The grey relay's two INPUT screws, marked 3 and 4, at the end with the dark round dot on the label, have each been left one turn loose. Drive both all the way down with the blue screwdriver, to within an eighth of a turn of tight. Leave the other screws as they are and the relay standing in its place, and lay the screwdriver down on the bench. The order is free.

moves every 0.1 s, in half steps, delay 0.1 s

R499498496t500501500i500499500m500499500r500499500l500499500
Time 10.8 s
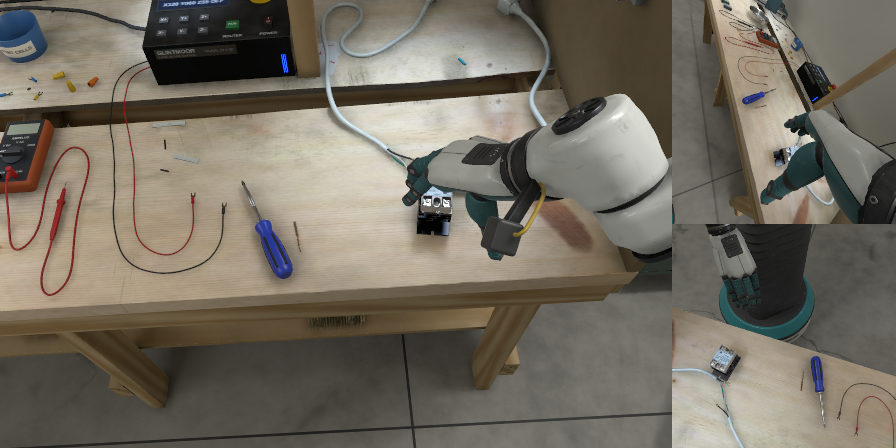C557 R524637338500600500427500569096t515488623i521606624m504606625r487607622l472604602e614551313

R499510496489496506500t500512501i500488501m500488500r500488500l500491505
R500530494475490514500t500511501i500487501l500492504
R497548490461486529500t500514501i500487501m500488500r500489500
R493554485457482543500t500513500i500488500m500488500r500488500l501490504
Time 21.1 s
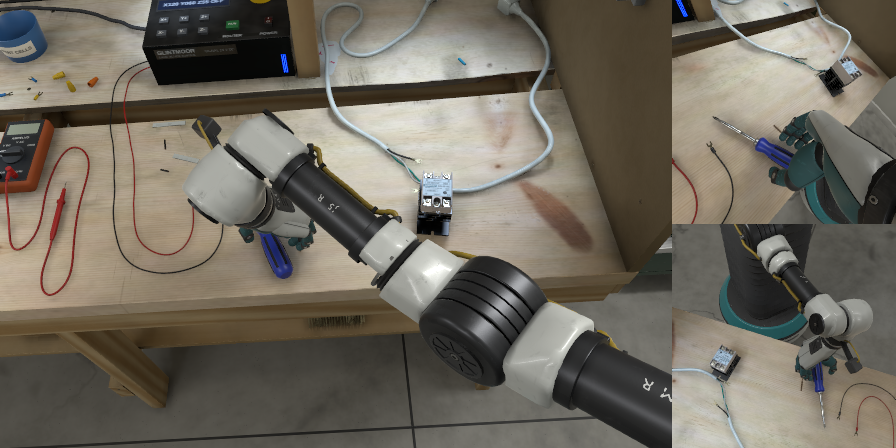C557 R464679363465593505585530544042t515519624i521575625m504576625r488577622l473579609e527628303

R501518496
hold
R501498497
hold
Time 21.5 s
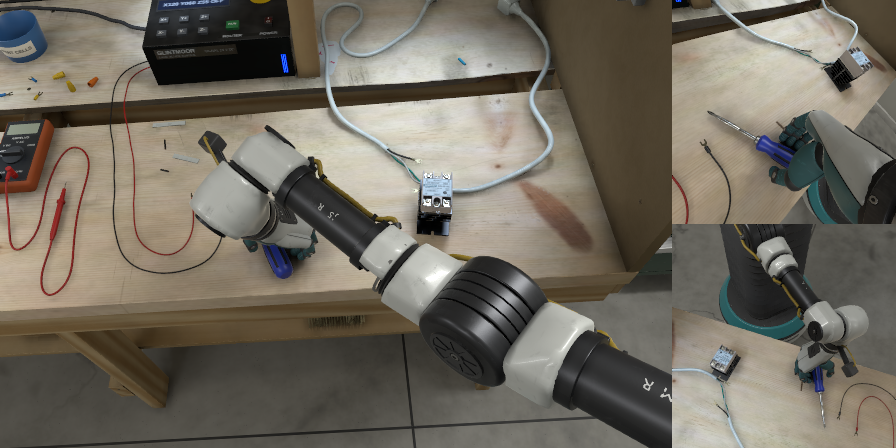C557 R464685362464593506585530544042t515518624i521576626m504576625r488577622l473578609e527628303

R501496497
hold
Rt500504500i500495500m500495500r500495500l500496500
R503498495
Rt500504500i500494500m500495500r500495500l500496500
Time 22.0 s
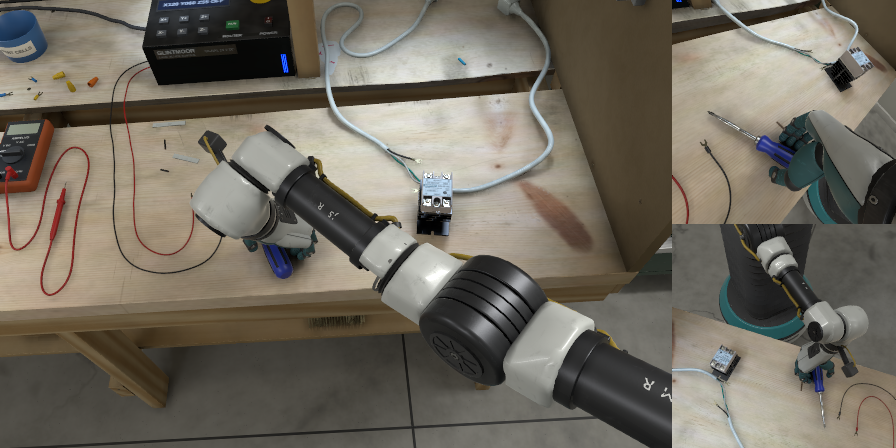C557 R464685363464593506585530544041t515518624i521575626m504575625r488576622l473578609e527627303

R503498495t500504500i500494500m500495500r500495500l500496500
R501496496500500500500i500494500m500495500r500495500l500496500
Rt500503500i500494500m500495500r500495500l500495500
Rt500504500i500494500m500495500r500495500l500495500
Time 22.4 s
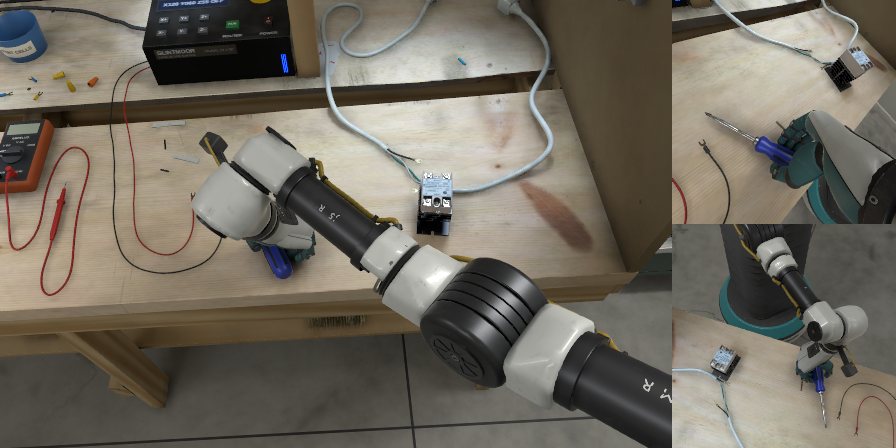C557 R464686362464593505585530544029t515523624i521567626m504568625r488569622l472572609e527628303

Ri500494500m500495500r500495500l500495500
Rt499500500i500498500m500499500r500494500l500494500
Rt500509498i500495498m500498499r500494500l500493500
Rt501519495i500491497m500496498r500498499
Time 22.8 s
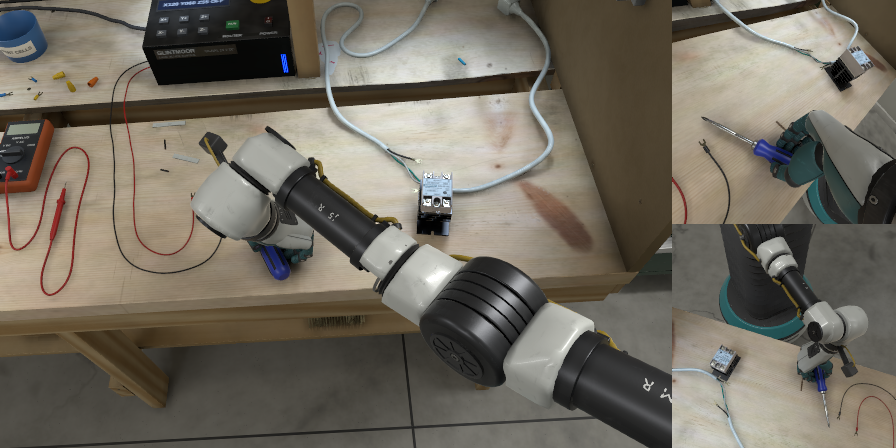C557 R464685362464593505585530544024t515524625i521562626m504564626r487563622l472566609e527628303

Rt502526492i499488495m500494497r500496499
hold
Rt501525492i499487495m500493497l500498500
Rt500521494i500488497m500494498r501495498
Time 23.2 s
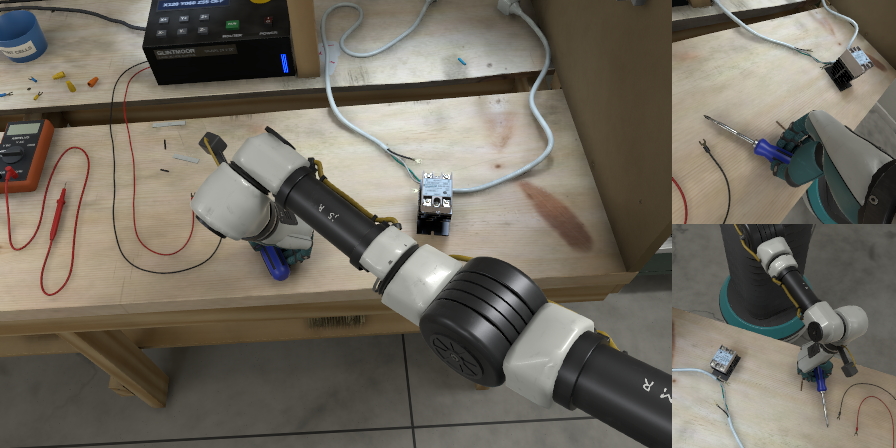C557 R464685362464593505585530544021t516527624i521562625m504563625r487562622l472560609e527628303

Rt500517495i500490497
Rm501495498
Rr500497499
Rt499518495
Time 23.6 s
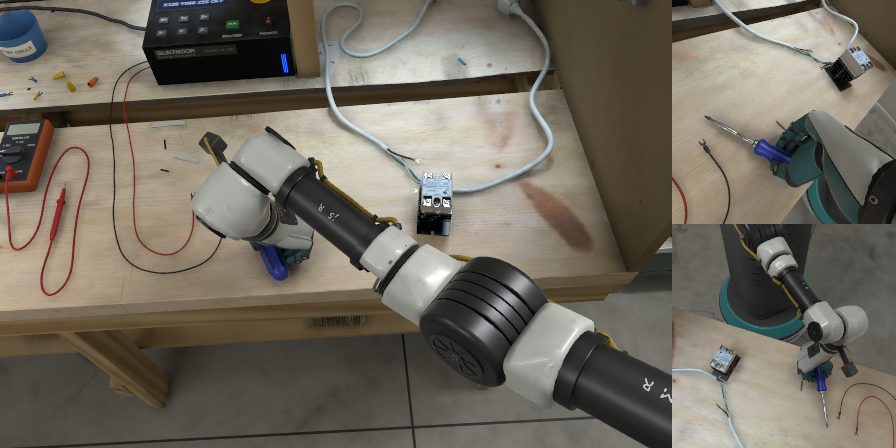C557 R464685362465593505585530544021t516526624i521561625m504563625r487561622l472559609e527628303

R503494495
R505494494
hold
hold
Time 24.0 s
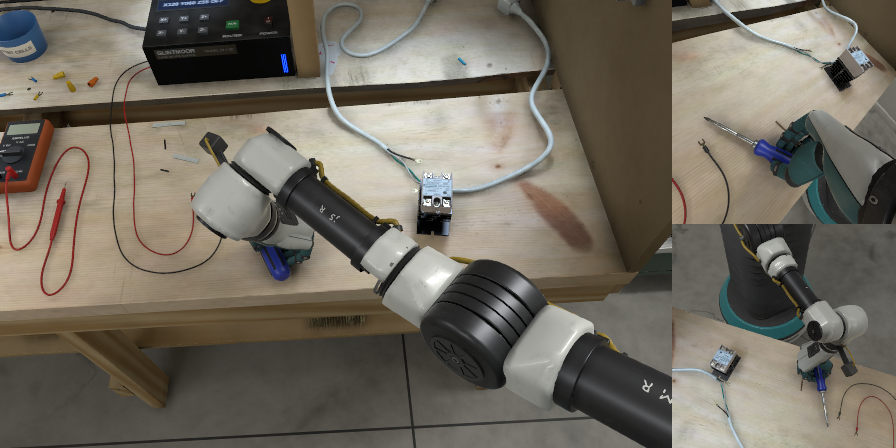C557 R464685362464593505585530544020t516526624i521561625m504563625r487562622l472559609e527629303

Ri500492498r501496499
hold
R501494497
R501486497
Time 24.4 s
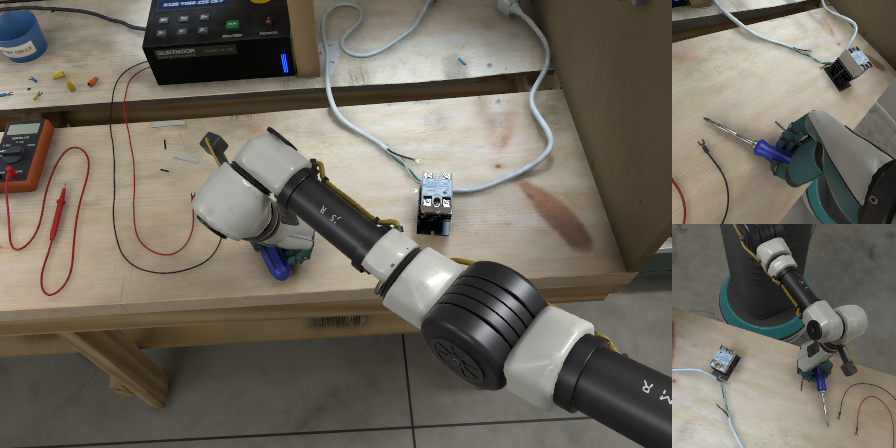C557 R464685362464593505585530544020t516526624i521560625m504563625r487562622l472559609e527629303

R501474496
R501454496
R501440496
R501434497m500494498r501495498l500499500
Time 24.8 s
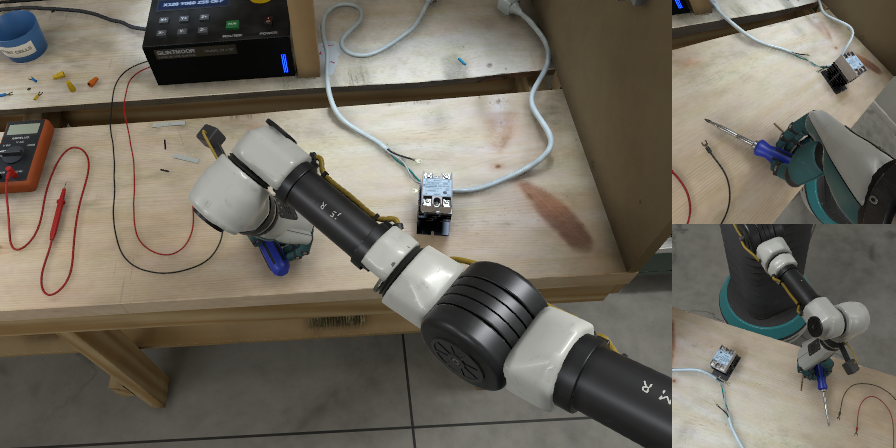C557 R464680362464593505585530544020t516527624i522560625m504563625r487562622l472559609e527630303

R501442497t499521494i499491497
R501462497t499523493i499490497m500493498
Rt499524492i499490496
Rm500492497
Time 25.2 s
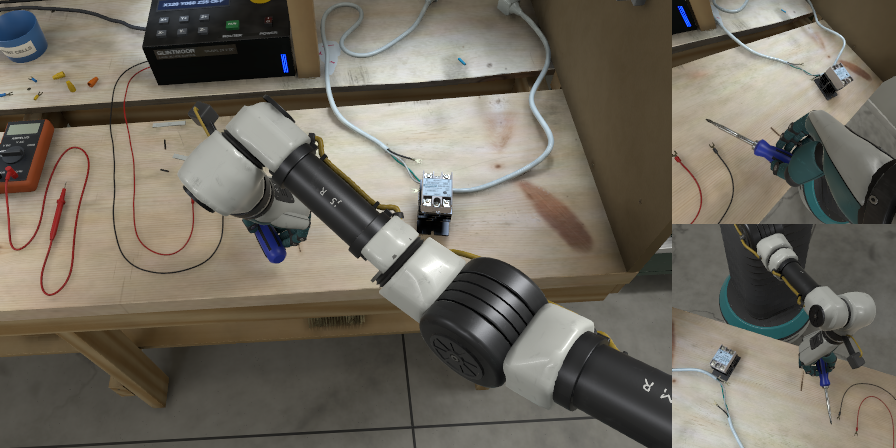C557 R464672362464593505585530544019t516527624i521560625m504563626r488562622l472558609e527628303

Rl501499499
hold
R503504495503502501500
R503520497508504504500
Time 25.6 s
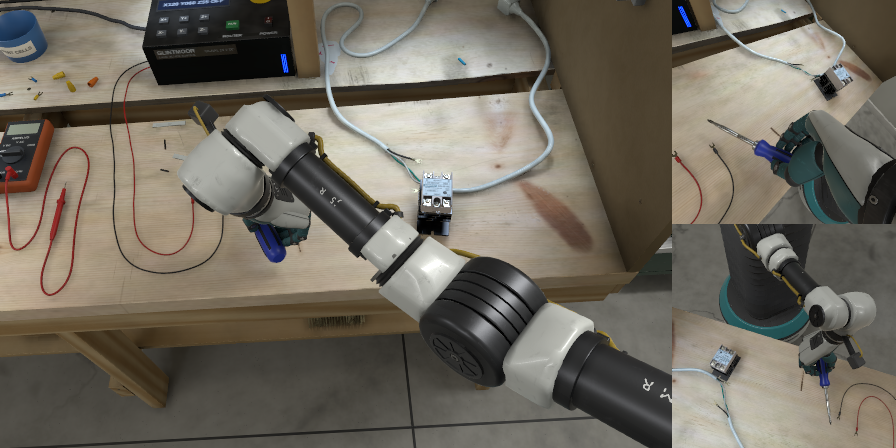C557 R464672362464593505585530544018t516528624i521559625m503563626r488562622l473558609e527628303

R505540496512506505500
R506556498512506505500
R506556498509504503500
R504544501
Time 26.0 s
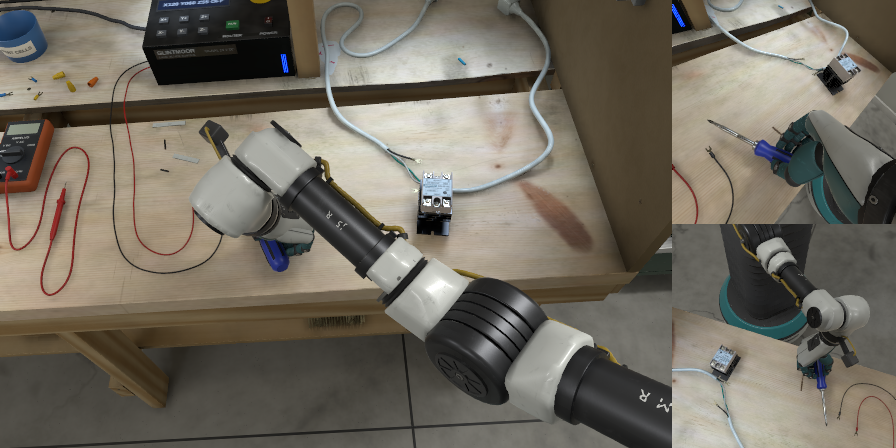C557 R465680363462592513586529543018t516528624i521559625m503563626r488562622l473558609e529634301

R504524499
Rt498523492i500492497l499500500
hold
R501496497
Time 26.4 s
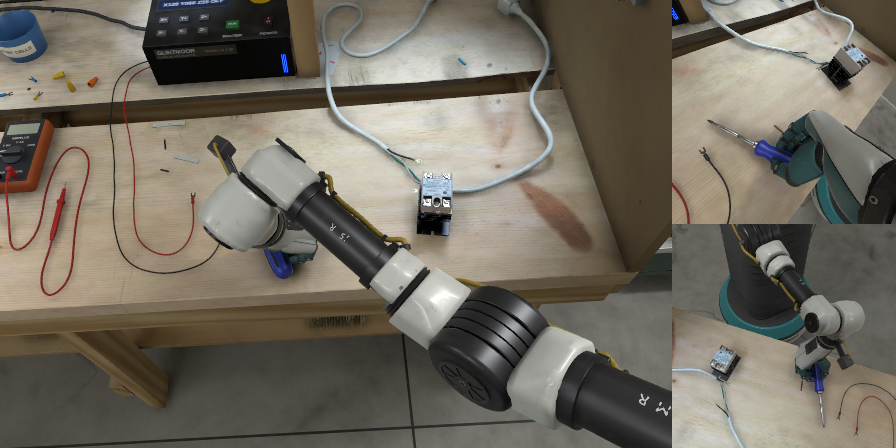C557 R465685363462591514586529543018t516528624i521558625m503563626r488562622l472558609e530637300

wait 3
Rt497523492i499493498m501491496r500494498l501499500
hold
R499498498
hold
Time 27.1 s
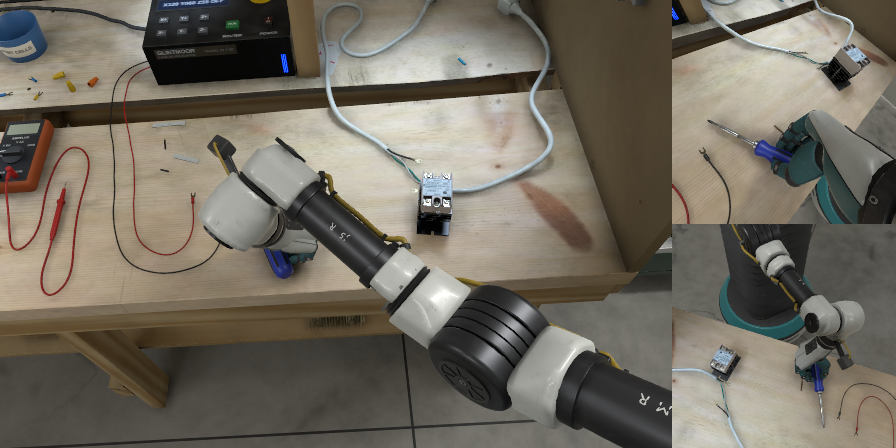C557 R465685363462591514586529543018t516528624i521559625m503563626r487562622l473558609e530637300

hold
hold
Rt498512497i500496499m501495498r501497499
Rt500501500i500499500m500499500r500499500
Rt500498500i500502500m500502500r500502500l500502500
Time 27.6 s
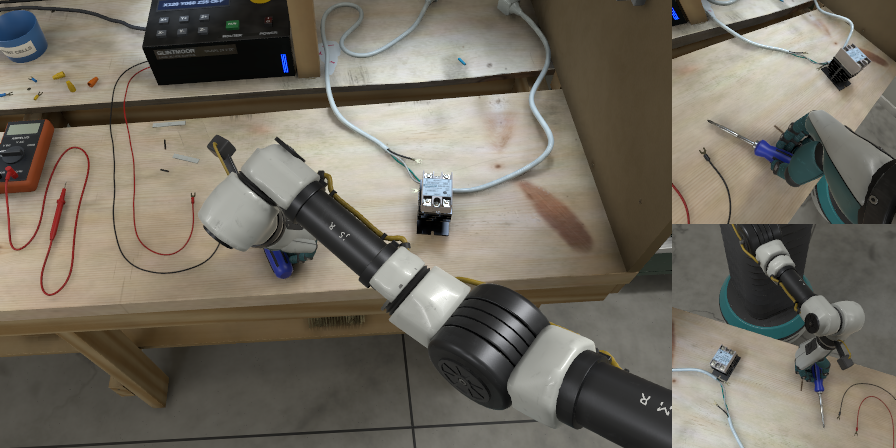C557 R465685363462591514586529543019t516527624i521559625m504563626r487562622l473558609e529636300

Rt500497500i500505500m500505500r500505500l500503500
Rt499494499i500513500m500510499r500511499l499514500
Rt499494499i500514500m500508499l500511501
Rt499497500i500508501m500504500r500506500l500511500
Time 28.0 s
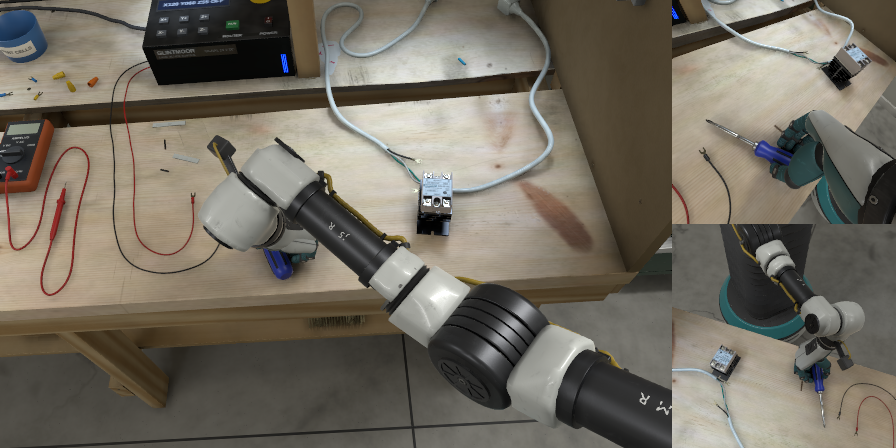C557 R465685363462591514586529543035t516520624i521570625m503572625r487570621l472569609e529636300

Rt499501500r500503501l500506500
Rr500502501
Rt500502500i500499500
R499498496497498499500r500503500
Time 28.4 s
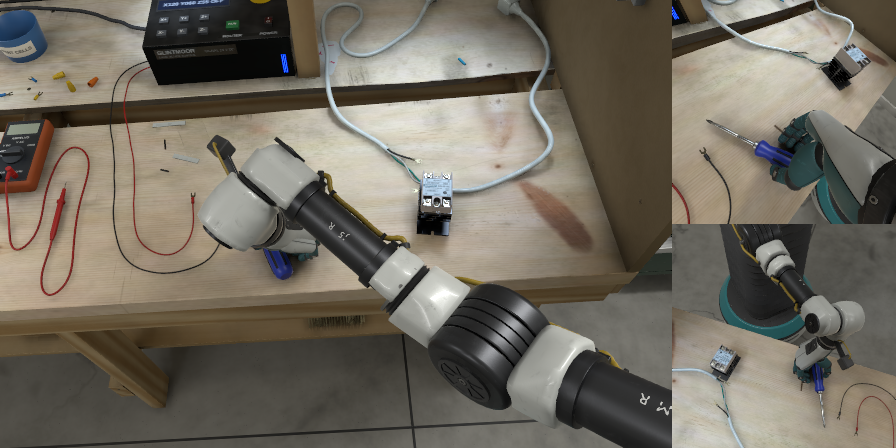C557 R465685363462591514586529543036t515521624i521572626m503572626r487571621l472574609e529636300

R494500495492496496500
R494502495488496495500
R494502494488496495500
R496502493491496497500r500501501
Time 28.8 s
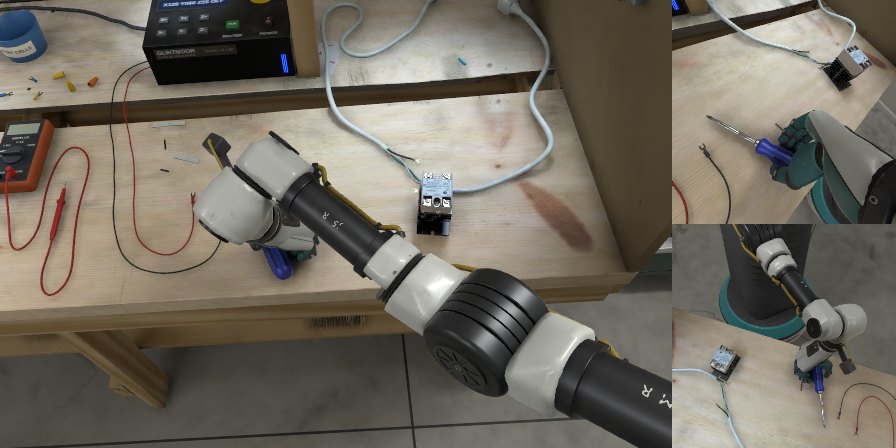C557 R464685363464593508585529543035t515521624i521572626m504572625r488573621l472574609e528632302

Rm501500500
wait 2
Rr500500501
Rt500504500i500494500m500495500r500496501l501495500
R500500494r499495500
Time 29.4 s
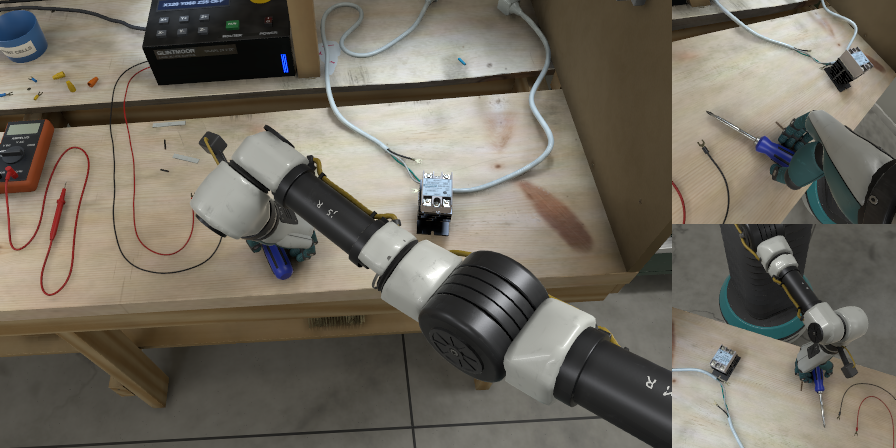C557 R464686362465594505585529544035t515521624i521572626m505572625r488573621l472574609e527626304

Rt500504500i500494500m499495500r499495500l500495500
Rt500503501i500493500m499495500r500495500l500495500
Rt500503500m500495500r500495500l500495500
R500496494t500499500i500499499m500495500r500495500l500495500
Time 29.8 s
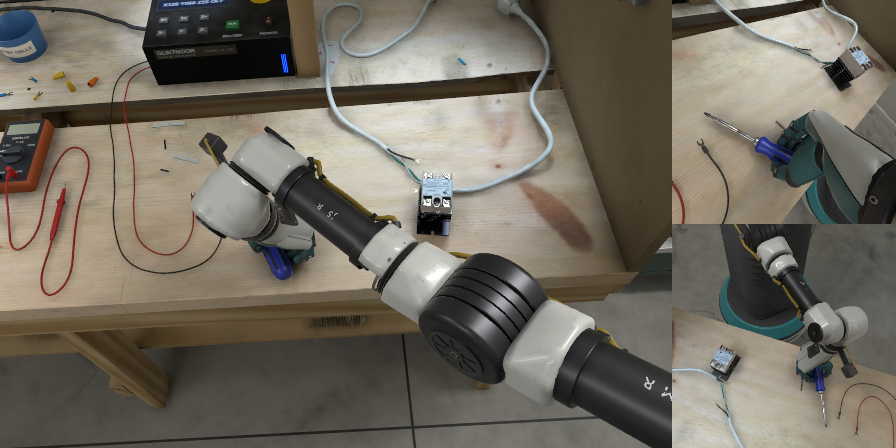C557 R464686362465594505585529543025t515525624i521565626m504566625r487567622l472568609e527627304

Rt500506498i500496498m500499499r500492500l500493500
Rt501517496i499492498m500498499r500494500
R501496497t502526493i499487497m500497498r500497499
Rt502527492i499486496m500495498r501495498
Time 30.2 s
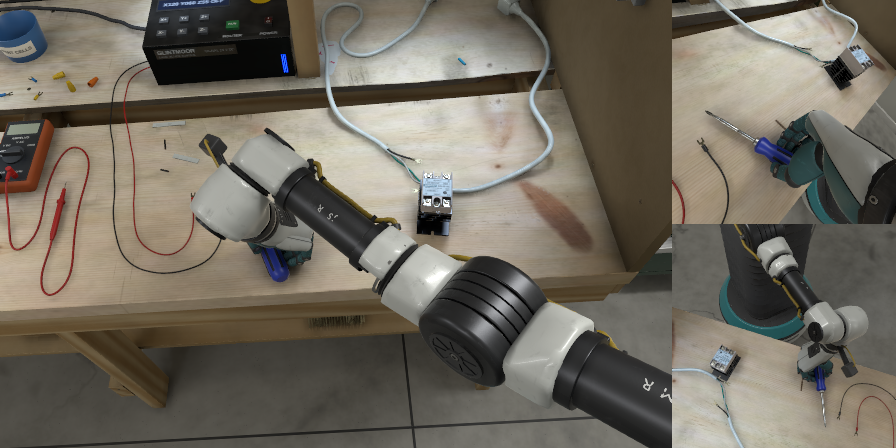C557 R464686362465594505585530543023t516525624i521563625m504564625r487561622l472561609e527628303

Ri500484495m501494498l500499500
Rr501495498
hold
Rt500526491i499485495
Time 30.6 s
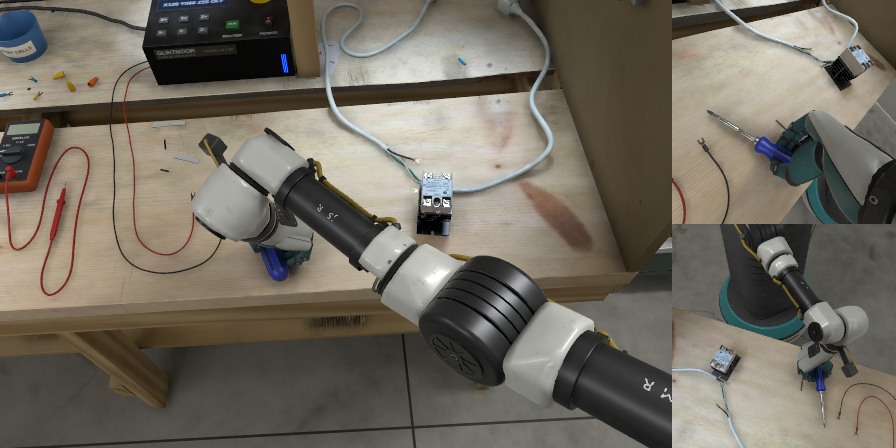C557 R464686362465593505585530543021t516526625i522562626m504563625r488561622l472559609e527627303

hold
hold
R501488497
R501474496
R501454496
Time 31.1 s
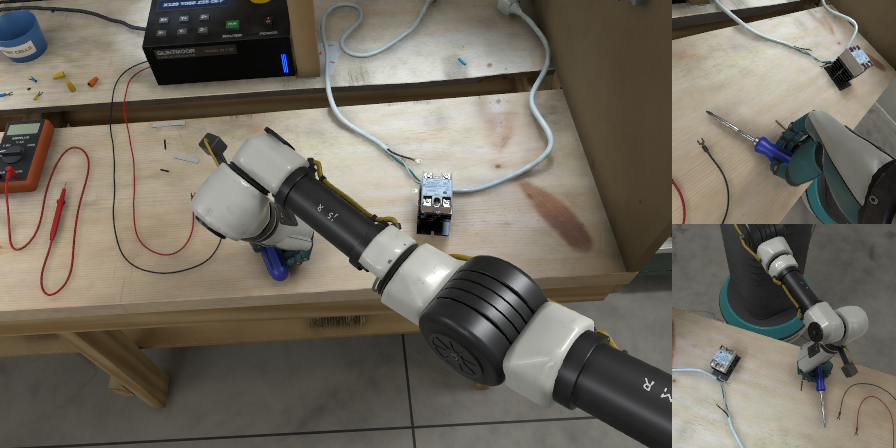C557 R464685362465594505585530543021t516526625i522562626m505563625r488561622l472559609e527627303

R501438496
R501434496
R501440497500502500500
R501462496
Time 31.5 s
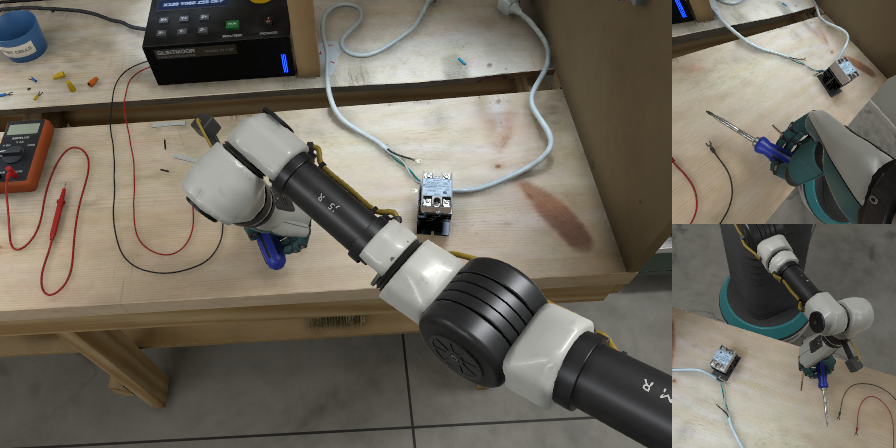C557 R464674362465593505585530543021t516526625i522562626m505563625r488561622l472559609e527628303

R501480497
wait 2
R501490497
R501476497e500476500
R501458496t499526491r500496499e500454500
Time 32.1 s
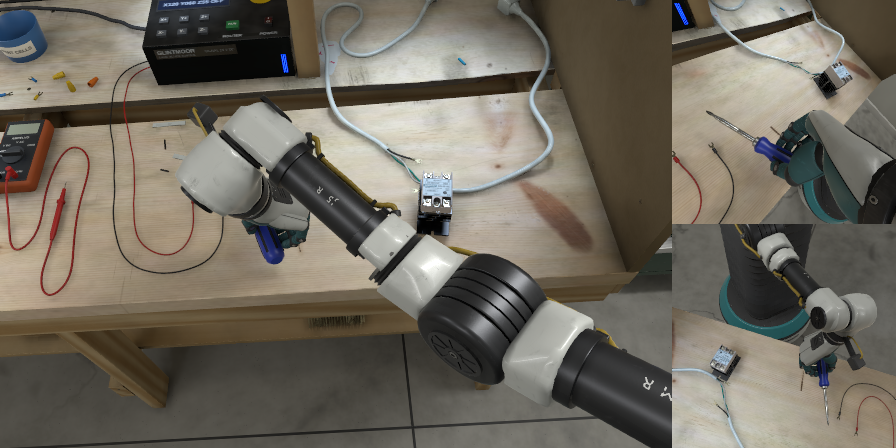C557 R464672362465594505585530543021t516526625i522562626m505563625r488561622l472559609e527626303

R501440496e502436499
R501442496e502434499
R501452496e502440499
R501460497e502444499
